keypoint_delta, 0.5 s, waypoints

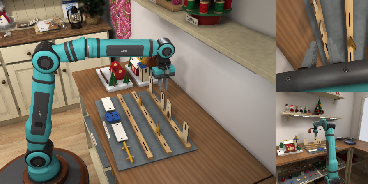R 118 728 1169, 0 100 0, -95 0 -32, 22. Base. Camera 893, -1 54 84, 100 2 0

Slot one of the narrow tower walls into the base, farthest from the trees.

R500558500 B500500500
